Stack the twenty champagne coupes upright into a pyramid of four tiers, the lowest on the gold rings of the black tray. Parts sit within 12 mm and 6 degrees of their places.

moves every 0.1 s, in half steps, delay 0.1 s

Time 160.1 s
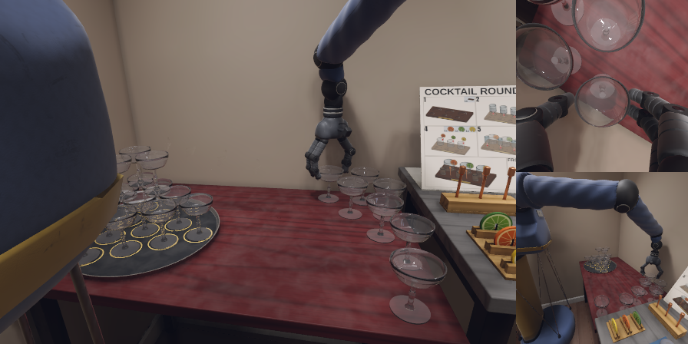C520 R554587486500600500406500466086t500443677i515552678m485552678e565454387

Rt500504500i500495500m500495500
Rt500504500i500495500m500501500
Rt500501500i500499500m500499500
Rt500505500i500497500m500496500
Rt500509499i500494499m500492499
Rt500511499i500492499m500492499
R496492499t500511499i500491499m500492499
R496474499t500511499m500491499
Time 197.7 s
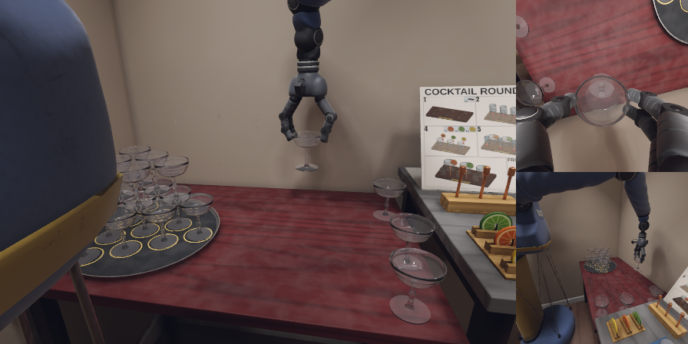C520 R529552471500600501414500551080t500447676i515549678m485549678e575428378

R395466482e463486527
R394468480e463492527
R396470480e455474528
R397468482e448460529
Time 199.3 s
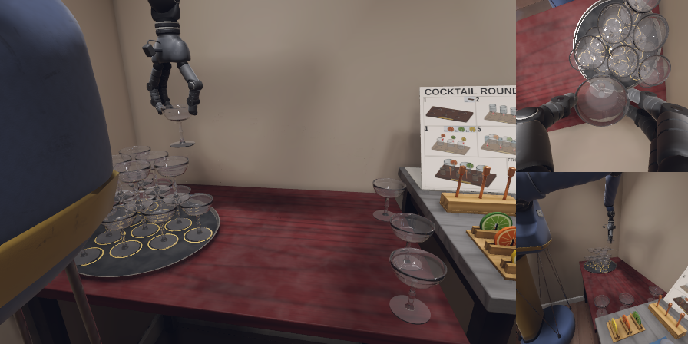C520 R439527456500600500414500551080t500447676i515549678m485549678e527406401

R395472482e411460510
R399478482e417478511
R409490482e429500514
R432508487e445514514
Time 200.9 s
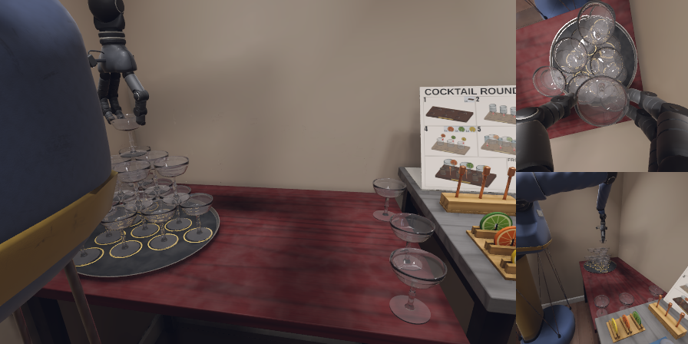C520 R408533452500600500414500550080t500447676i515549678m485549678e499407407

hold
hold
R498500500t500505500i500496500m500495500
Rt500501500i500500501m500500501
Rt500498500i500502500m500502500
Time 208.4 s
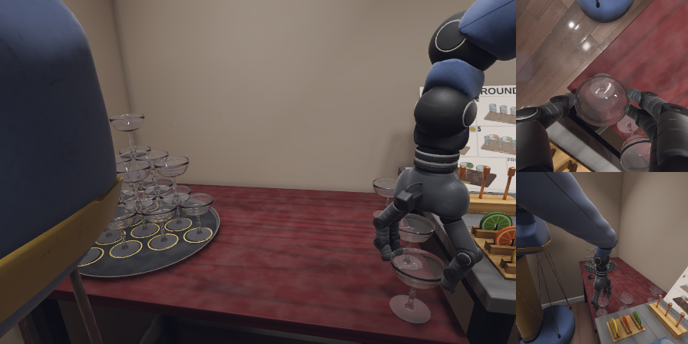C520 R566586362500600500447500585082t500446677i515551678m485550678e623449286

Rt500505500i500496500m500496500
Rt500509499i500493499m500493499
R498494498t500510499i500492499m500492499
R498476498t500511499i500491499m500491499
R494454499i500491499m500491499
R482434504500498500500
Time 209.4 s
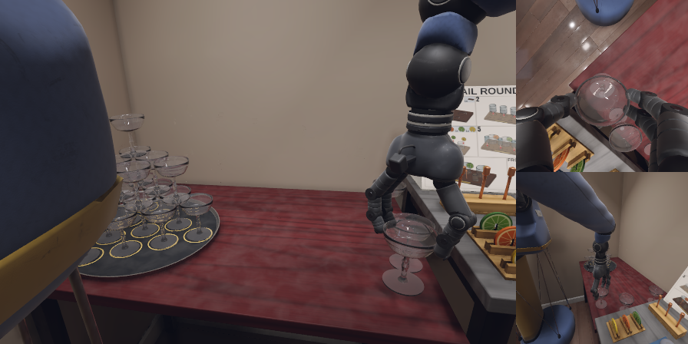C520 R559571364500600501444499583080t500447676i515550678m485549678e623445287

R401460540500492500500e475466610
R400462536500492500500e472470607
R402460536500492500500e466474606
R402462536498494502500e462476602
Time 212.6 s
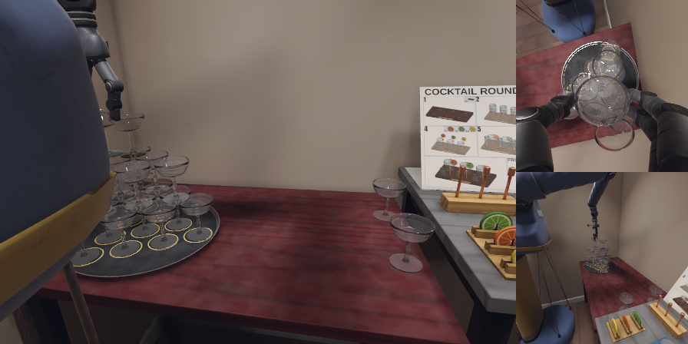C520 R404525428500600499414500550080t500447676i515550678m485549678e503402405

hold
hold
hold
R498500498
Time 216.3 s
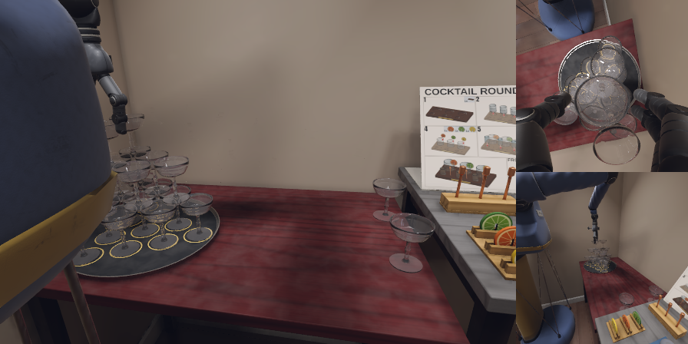C520 R404533428500600500414500550104t500436677i515562678m485562678e503407407

R500452498500498498500
R507432495500490498500
R523426491500482500500e529448478
R555440486500480500500e559452472
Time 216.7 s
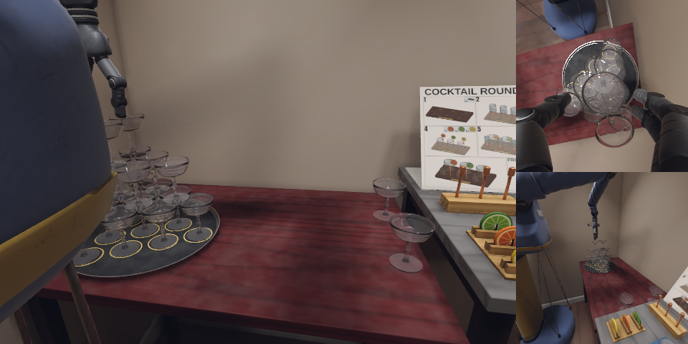C520 R405522428500600500411500546104t500436677i515563678m485563678e504402405

R582466483500478500500e581470471
R598494480498476500500
R600514482498478500500
R599526482500478498500e586510476
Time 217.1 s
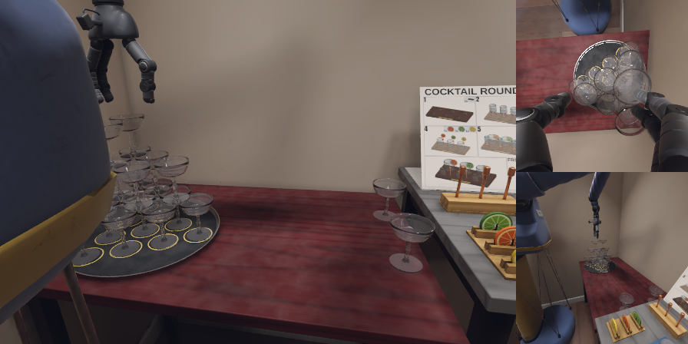C520 R424516424499600500405499530104t500436677i515563678m485563678e520394398

R594530481500478498500e581508473
R592530479500478498500e581512471
R594530479500478498500e586516466
R596530481500478498500e584518464
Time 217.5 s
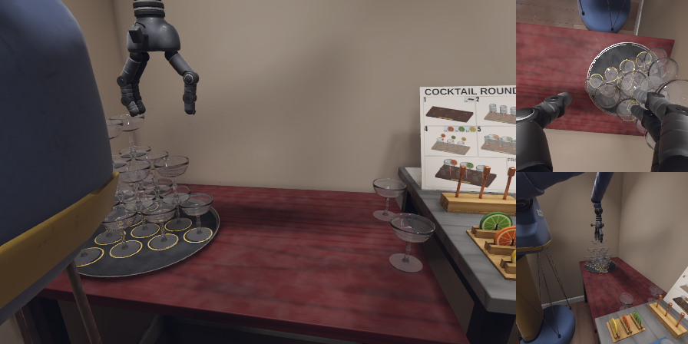C520 R446523420500600501401500513104t500436677i515563678m485563678e539396392

R596530481498478498500e582522462
R596530481498478498500e581520459
R596532481500478498500e581520455
R594530481500478500500e576522451
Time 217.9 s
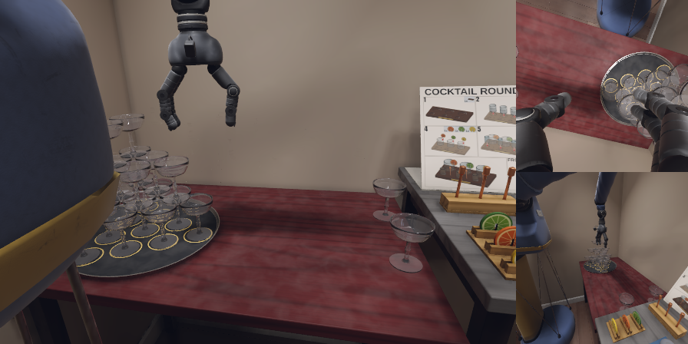C520 R468531416500600500400500496104t500436677i515563678m485563678e558400383

R594530481500478500500e575522447
R596530481500478498500e575522445
R596530481500478498500e571522444
R596530481500478498500e570524440
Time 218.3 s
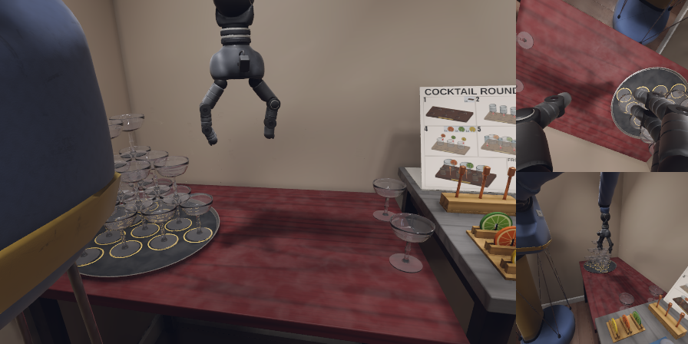C520 R489538412500600500402500479104t500436677i515563678m485563678e574404371

R594530481500478498500e568524438
R596530481500478500500e564524435
R594528481502478500500e565532430
R594530481502478498500e571560428
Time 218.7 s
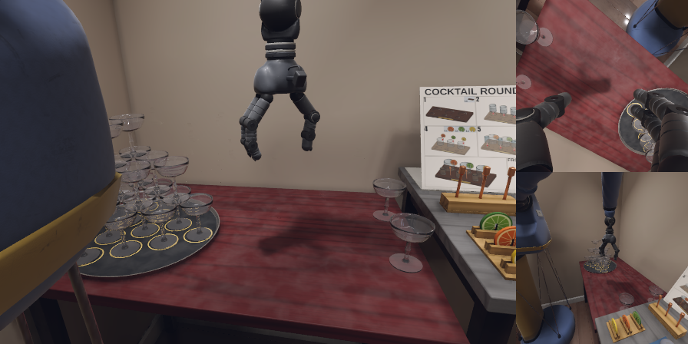C520 R511545408499600500407499463104t500436677i515563678m485563678e589408357

R596530481500478498500e568560424
R598532480500478498500e556542426
R594530481500476498500e554546424
R592530481500476498500e552554422
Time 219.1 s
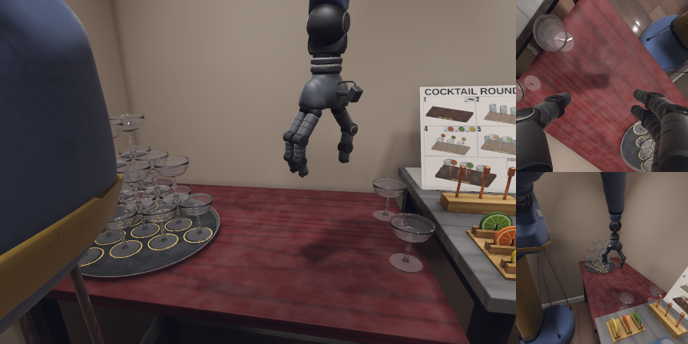C520 R533553404500600500415500447104t500436677i515563678m485563678e603419341

R596530479500478500500
R596530481502478500500
R594532481502478498500
R592534481500478498500e528544438
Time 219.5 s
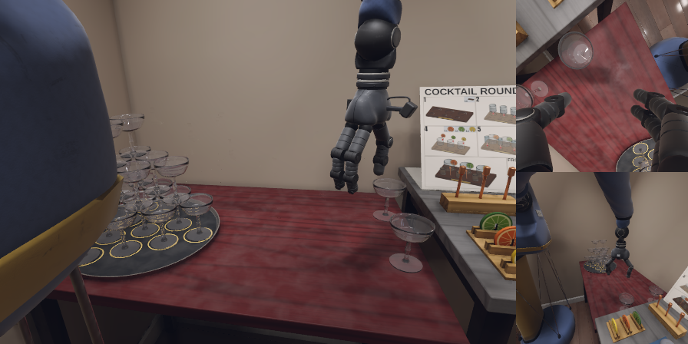C520 R555560400499600500426499433104t500436677i515563678m485563678e613428324

R588538482500478498500e524544442
R580548483502478498500
R567552487502480498500
R543550492502484498500e507536481
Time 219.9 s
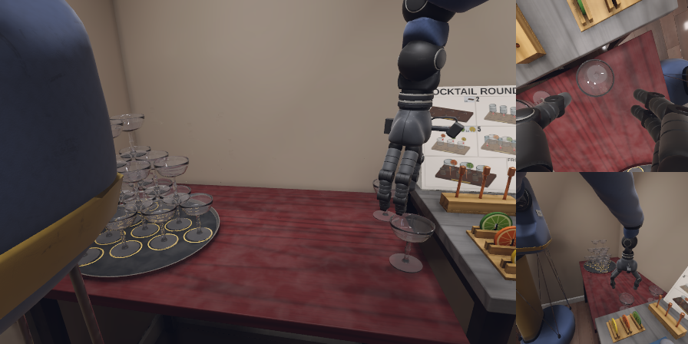C520 R574570397500600500438500421104t500436677i515563678m485563678e618436311

R522542495502490500500e503538492
R505522495e501522496
R500502498e500512498
R496496499500500498500
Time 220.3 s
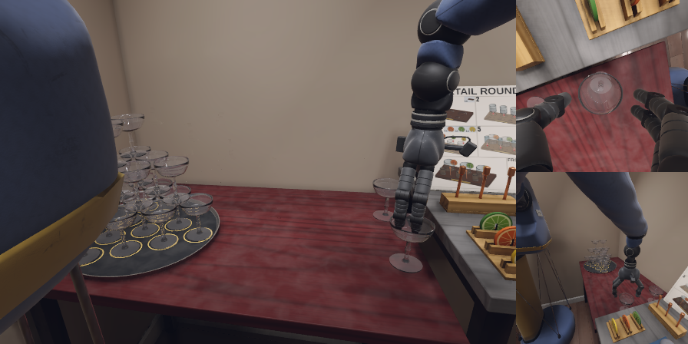C520 R579578396500600500444500417104t500436677i515563678m485563678e619442309

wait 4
R498496498
hold
hold
R500516500t500506500i500495500m500494500
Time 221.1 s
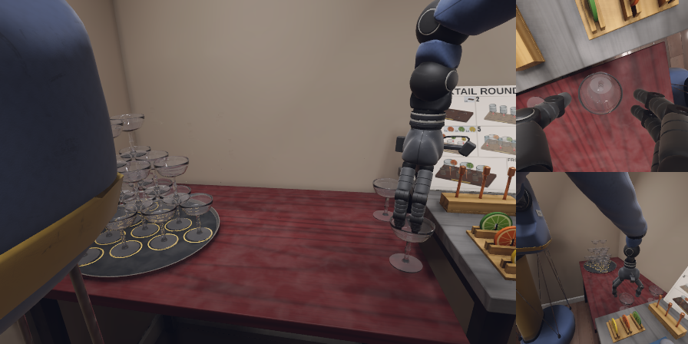C520 R579578396500600500444500417104t500436677i515563678m485563678e619442309

R502534502
R500540502i500495500
R498530502502500500500i500495500m500495500
R498516498i500495500m500495500
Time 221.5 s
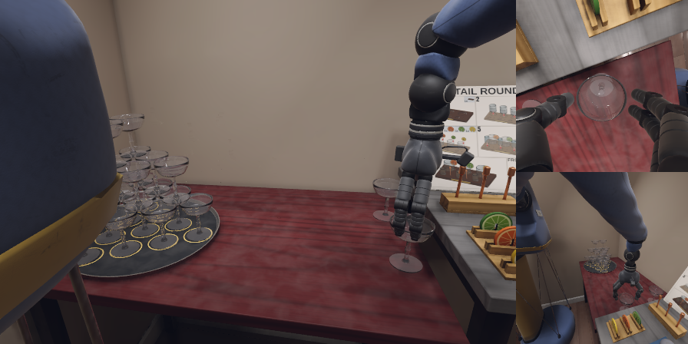C520 R579584397500600499443500418094t500441677i515558678m485557678e618445311

Rt500501500i500495500m500495500
Rt500502500i500495500m500495500
Rt500504500i500495500m500495500
Rt500504500i500495500m500495500
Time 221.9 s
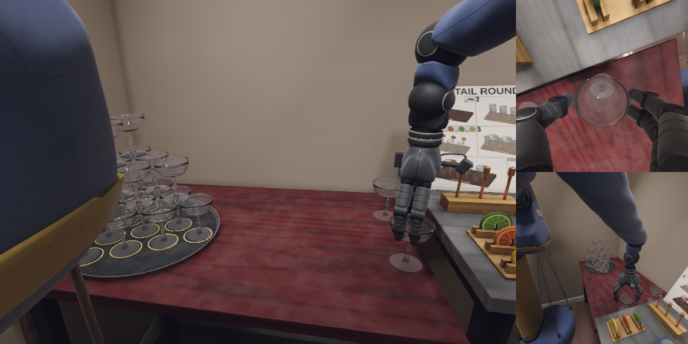C520 R579587396500600500444500417088t500442677i515553678m485552678e618446312

Rt500505500i500495500m500499500
Rt500501500i500499500
Rt500504500i500497500m500497500
Rt500508500i500494500m500493500
Rt500511499i500492499m500491499
hold
R498494498t500511499i500491499m500491499
R498474498
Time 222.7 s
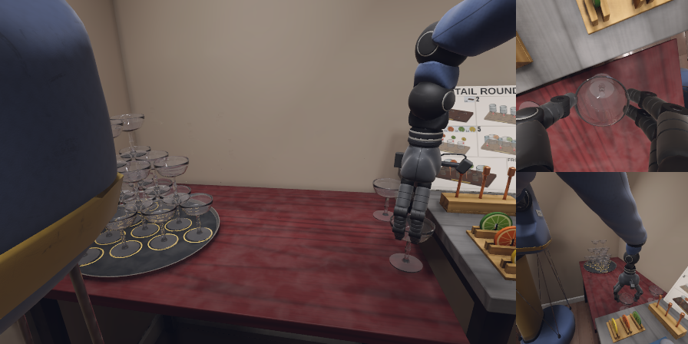C520 R579587396500600500444500417081t500446676i515549678m485549678e618446311

R496452499
R484432502500496500500
R468422504500492500500e497472505
R441430512500490500500e490470528
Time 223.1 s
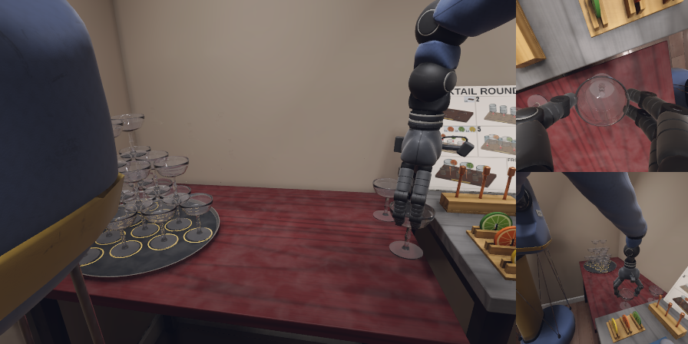C520 R577576397500600501445501416080t500446676i515549678m485549678e619443309

R416444520498490500500e486476546
R404454523498490500500e478480564
R403460526500492500500
R402462524500492500500
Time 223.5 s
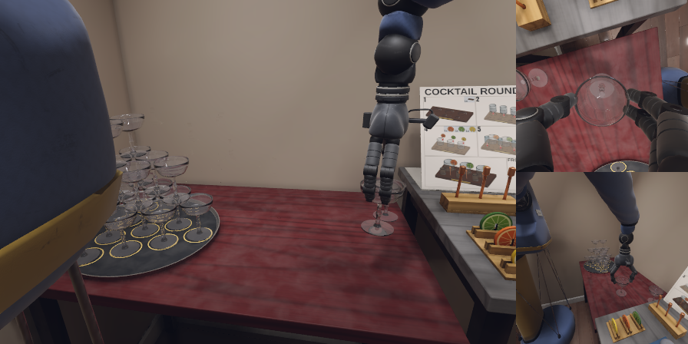C520 R560565402500600500452500413080t500446676i515549678m485549678e616437318

R404462521498490500500
R400460522500490500500e465478571
R402460522500490500500e463476570
R400460522500490500500e458478572
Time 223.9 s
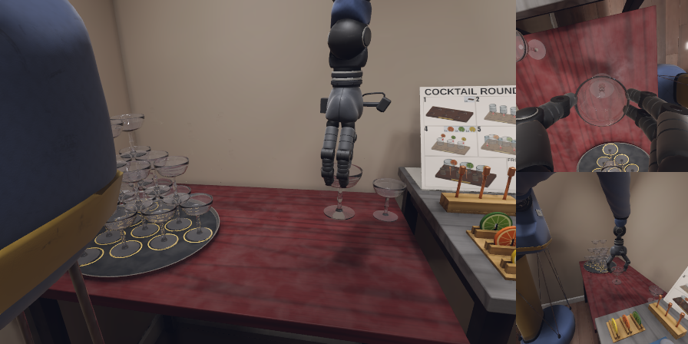C520 R539557407501600501458501409080t500446676i515549678m485549678e609433333

R402460524500490502500e457482569
R402462524498490502500e457480567
R402462524500492500500e447474572
R402462524500492500500e439450571
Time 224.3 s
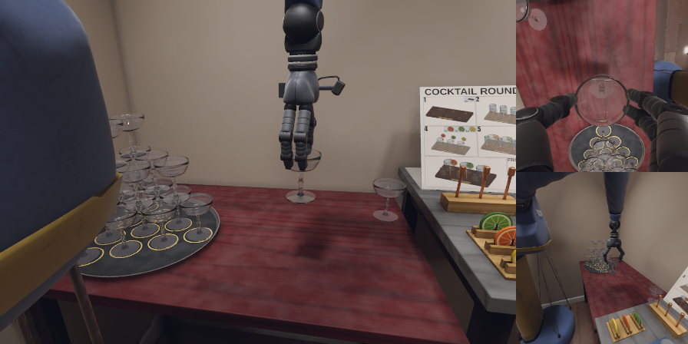C520 R517549413500600500465500406080t500446676i515549678m485549678e599427350

R402458524500490500500e435446568
R402458522500490500500e436464563
R402460522500490502500e436476559
R404462523500490502500e437476555
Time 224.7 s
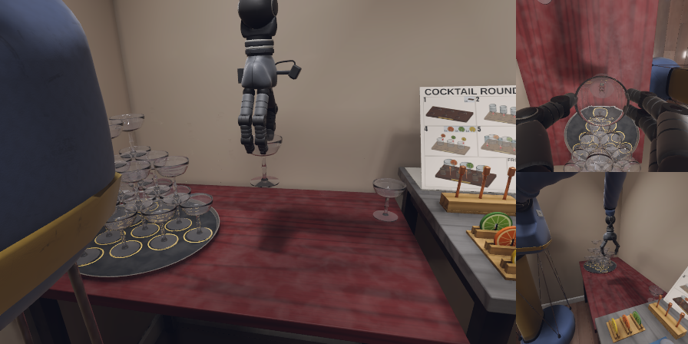C520 R496541418501600500472500404080t500446676i515549678m485549678e584417366

R404462523500490500500e433480556
R402460522500490500500e430474552
R400462522500492500500e416446548
R400460524500492502500e413444542
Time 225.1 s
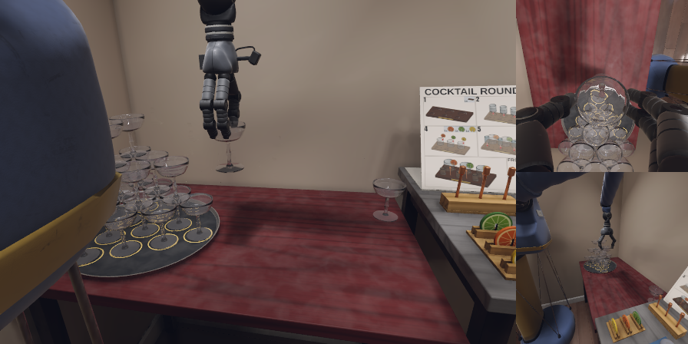C520 R475534423500600500479500402080t500446676i515549678m485549678e568411379

R402460524500490502500e421464539
R404462521500490500500e425480539
R404462521500490500500e422482537
R402464524502490500500e422488535
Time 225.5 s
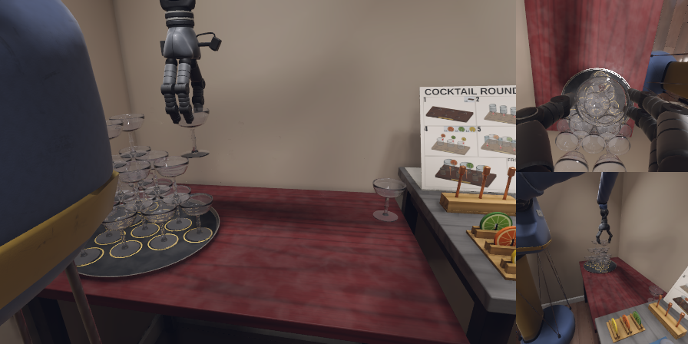C520 R454526429501600500486500401080t500446676i515549678m485549678e549400389

R402468524502490502500e420488531
R402480522500490502500e418496532
R412494518500492500500e423504531
R435516513500494500500e443516526
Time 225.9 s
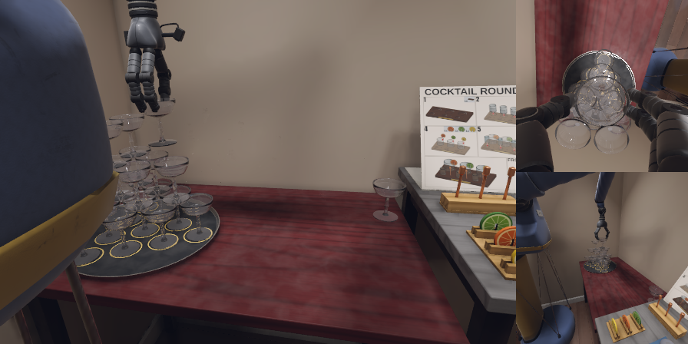C520 R433521434500600500493500400080t500446676i515549678m485549678e530397396

R461528507502496502500
R484520502502498502500
hold
hold
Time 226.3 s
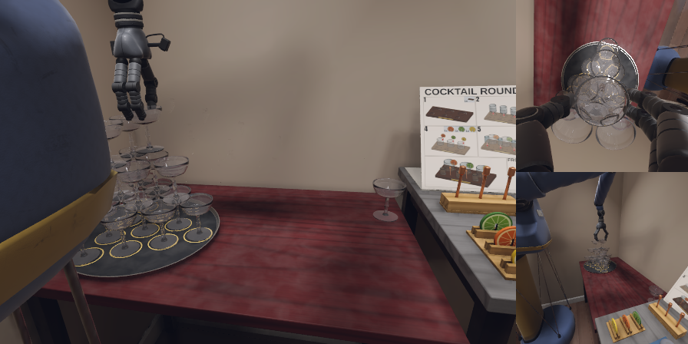C520 R426525436500600500496500400080t500446676i515549678m485549678e521400401

hold
hold
hold
R498498498
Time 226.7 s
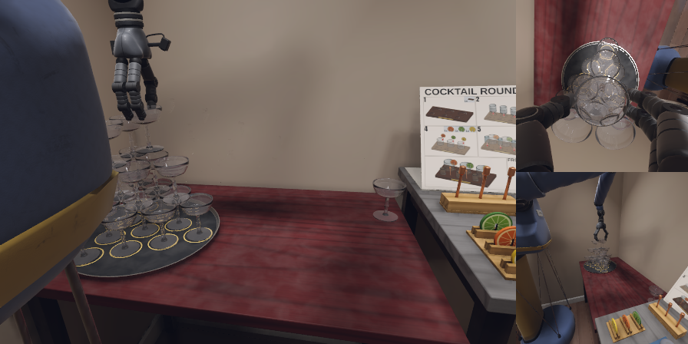C520 R426525436500600500496500400080t500446676i515549678m485549678e521400401

hold
R498498498
R498498498
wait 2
R496512499
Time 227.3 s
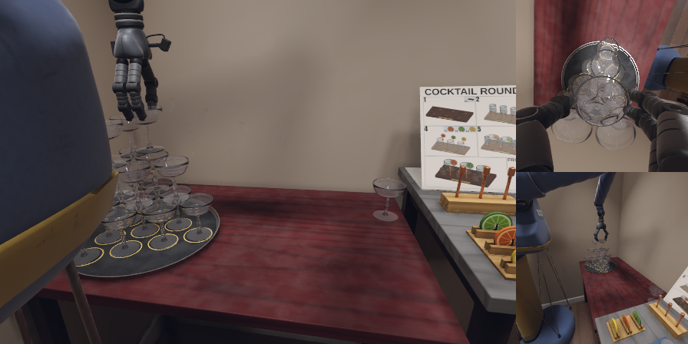C520 R426525436500600500496500400080t500446676i515549678m485549678e521400401

R496526499
R496530499
R498524500
R498514498
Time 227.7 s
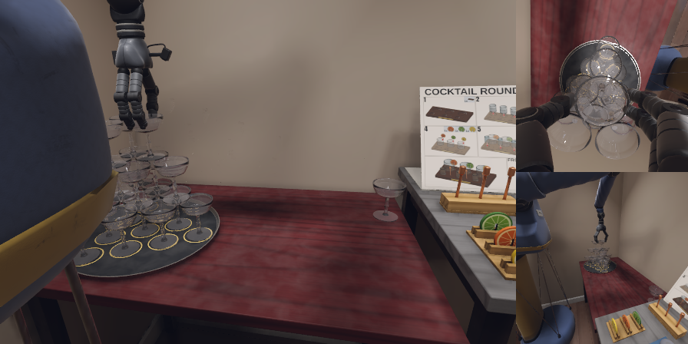C520 R426531436500600500496500400080t500446676i515549678m485549678e520404402

R497508496
hold
hold
hold
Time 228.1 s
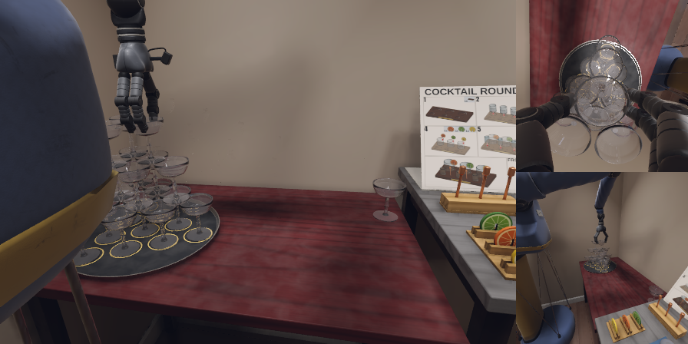C520 R426533436500600500496500400080t500446676i515549678m485549678e520405402

R498498498
hold
R498498498
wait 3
R498496498
hold
Ri500493500m500492500
R498498498t500505500i500496500m500496500
Rt500499500i500500499m500500499
Rt500498500i500501500m500501500
Rt500497500i500503500m500503500
Rt500497500i500504500m500504500
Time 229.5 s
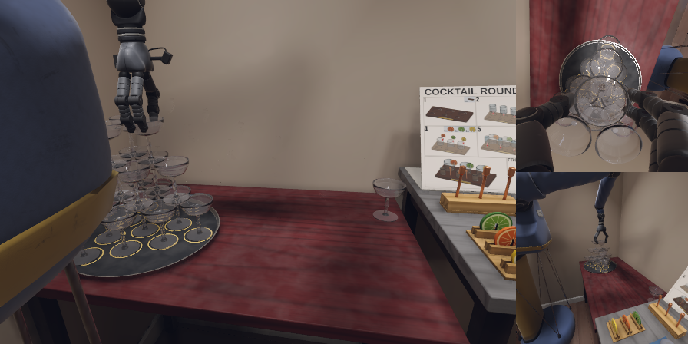C520 R426532436500600500496500400084t500444676i515550678m485551678e521405402

Rt500492500i500510500m500510500
Ri500511500m500511500
hold
hold
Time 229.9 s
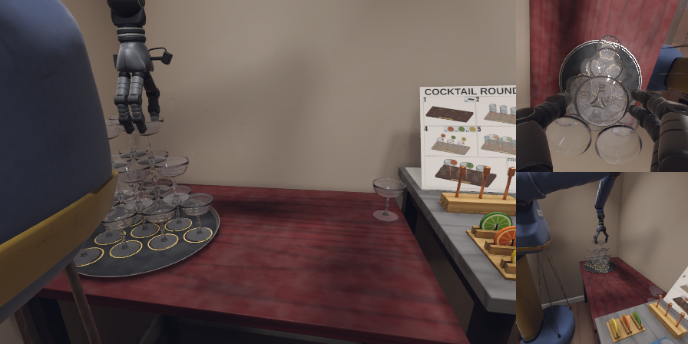C520 R426532436500600500496500400100t500437676i515560678m485560678e521405402

hold
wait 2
R497486496
R497466496
R502442498500502500500
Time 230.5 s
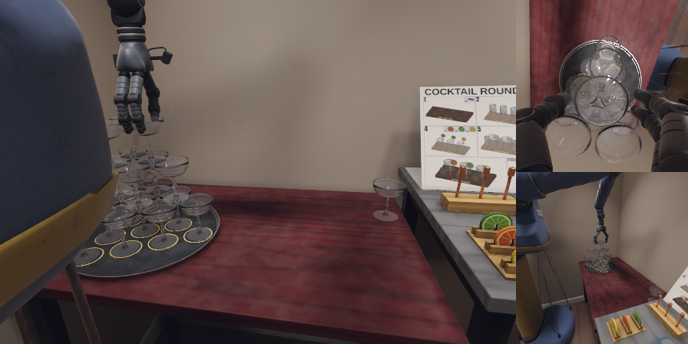C520 R426532436500600500496500400104t500436676i515562678m485562678e521405402

R508424501500504500500
R533424502500508498500
R563440505500510498500e552466469
R586470508500510500500e570482466
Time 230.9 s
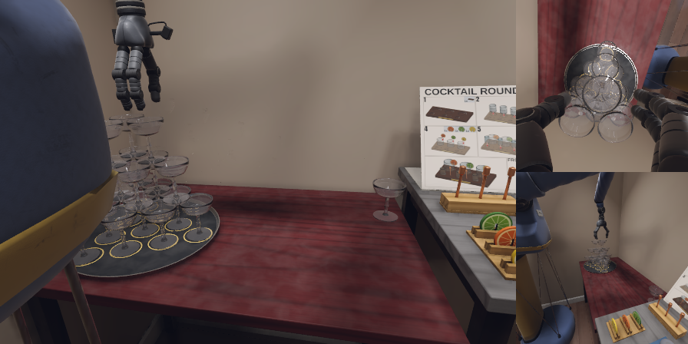C520 R430517437500600501493501400104t500436676i515562678m485563678e525397398

R596500509498508500500e577506471
R598522509498508500500e573522476
R596532511500508498500e571526476
R594536509502510498500e567526475
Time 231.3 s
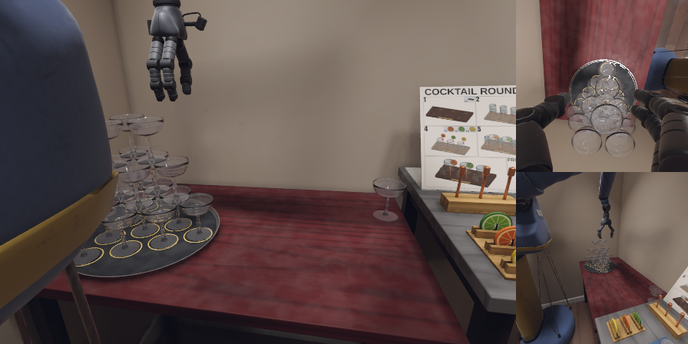C520 R450516439499600500486500401104t500436676i515562678m485563678e542396391

R592534507500510500500e567526473
R594536507500508500500
R594536507500508498500
R596538507500510498500
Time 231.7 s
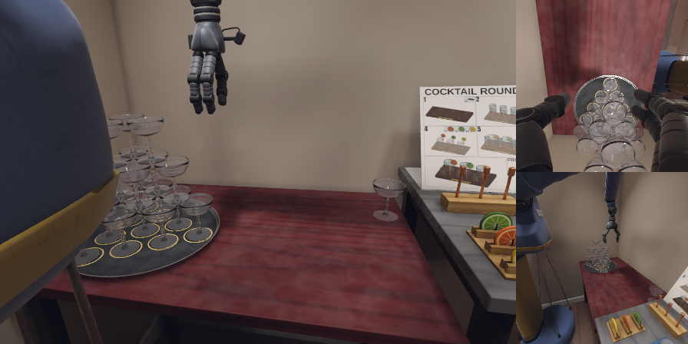C520 R472524441499600500479500402104t500436676i515562678m485563678e557401384

R594534509502510500500e558526466
R594536509502508500500
R594534509500508498500
R594536507500510498500
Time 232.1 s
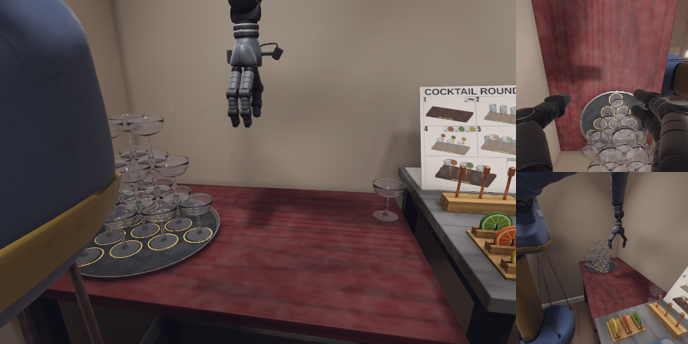C520 R493533443499600500473500404104t500436676i515562678m485563678e570407377

R594536509502510500500e546526467
R594536509502508500500
R592532509502508498500
R594534507500510498500
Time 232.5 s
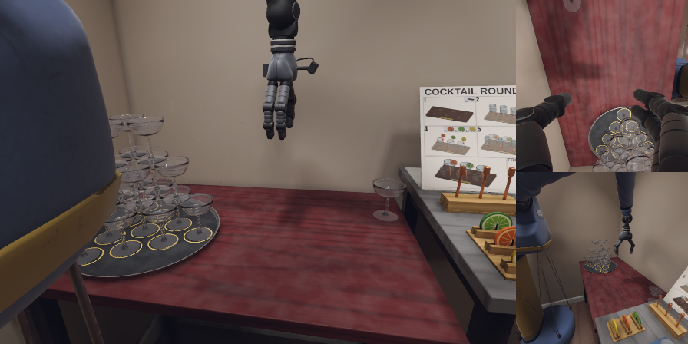C520 R515542446499600500466500406104t500436676i515562678m485563678e580412369

R594534507500510500500
R594536507502508500500e531526474
R594536509502508498500e525524478
R594534509502510498500e524528481
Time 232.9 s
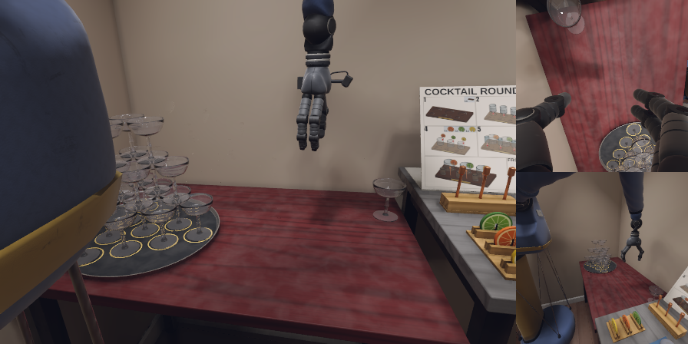C520 R536550447499600500460499408104t500436676i515562678m485563678e588418363

R594534507502510498500e522526481
R594534509502508500500
R594534509502508500500e522546483
R592536507500510498500e522560485
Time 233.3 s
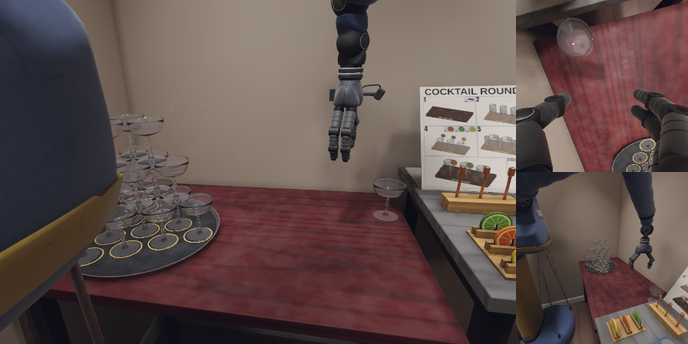C520 R558559450499600500454500411104t500436676i515562678m485563678e593423358

R592540507500510498500e515554492
R588542508502508498500e506540499
R578544507502508498500e501536504
R559544506502508498500e501536504
